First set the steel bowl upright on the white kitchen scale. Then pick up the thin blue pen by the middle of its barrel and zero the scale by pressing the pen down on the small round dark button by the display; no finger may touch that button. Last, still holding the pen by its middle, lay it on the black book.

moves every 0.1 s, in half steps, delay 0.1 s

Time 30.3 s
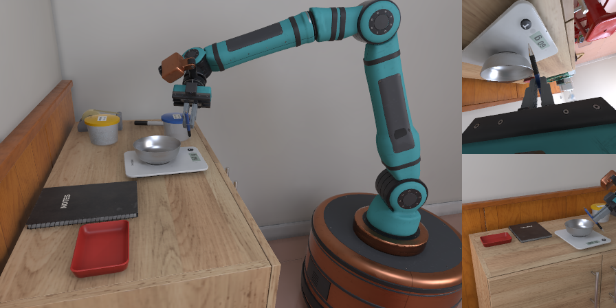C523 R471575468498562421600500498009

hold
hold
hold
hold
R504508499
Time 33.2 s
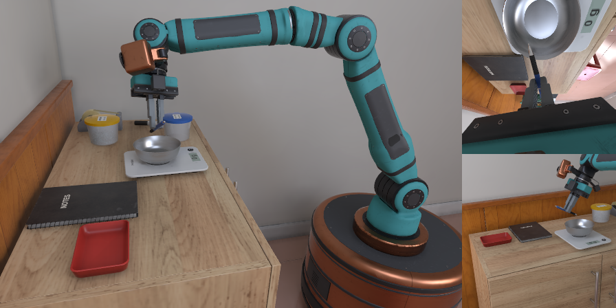C523 R453568441512588454587513547009

R432524400526468515500
R432524400526468515500
R432524400526468515500
R434528401526468515500
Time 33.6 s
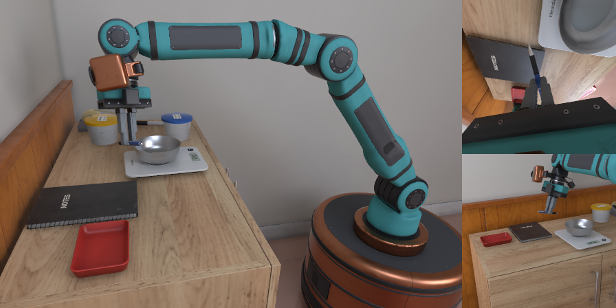C523 R441573423511595471575511566009

R438538411526468517500
R447550423526468517500
R460566445526468515500
R472574465524470515500
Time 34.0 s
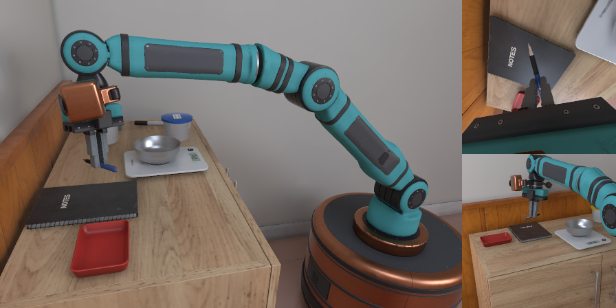C523 R430581407506599489559506580009

R484574483519478512500
R495560495512486508500
R500546500
R502534502502498502524
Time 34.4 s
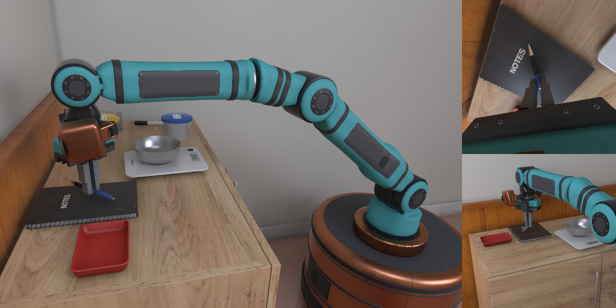C523 R427594404501600500548500588009

R502518502
hold
R502498502
R502494502
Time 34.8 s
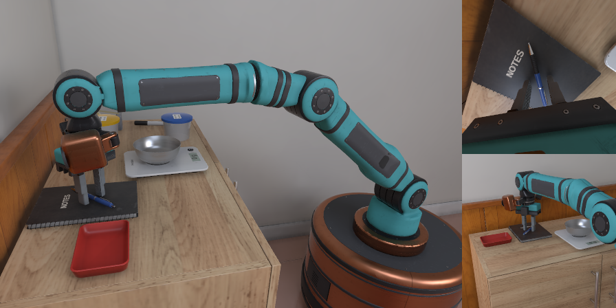C523 R427597404500600501548499588033

R502478502
R504456501498500500514
R511424504
R520402508500500500521
R534388515
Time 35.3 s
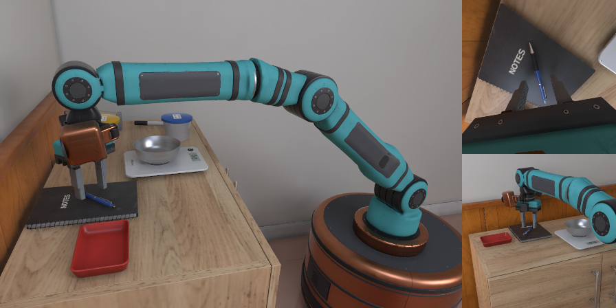C523 R427591404500600500548500588047

R545394521500500500506
R547414521
R538438517
R522466508
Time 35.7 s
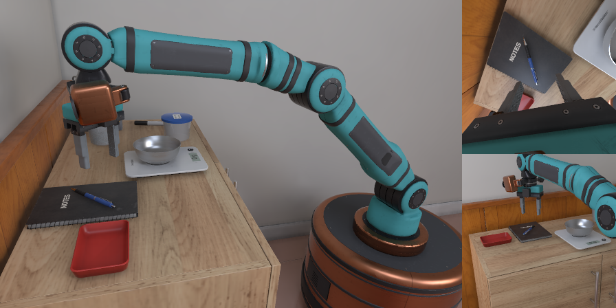C523 R433573407500600500548500588066

hold
hold
hold
hold
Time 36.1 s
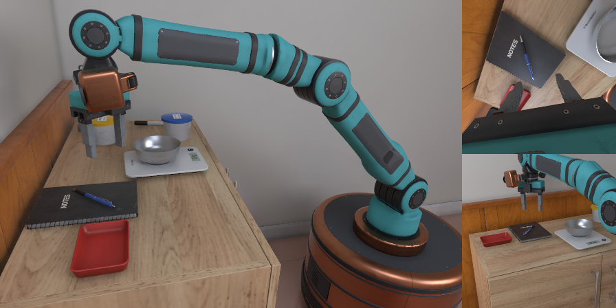C523 R436570408500600500548500588066

hold
hold
hold
hold
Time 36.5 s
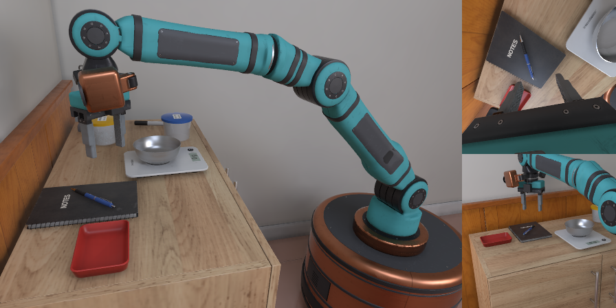C523 R436570408500600500548500588066

hold
hold
hold
hold
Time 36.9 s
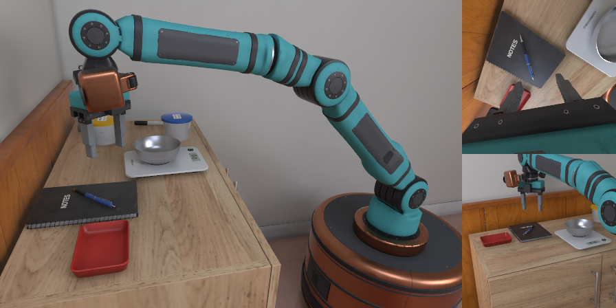C523 R436570408500600500548500588066

done
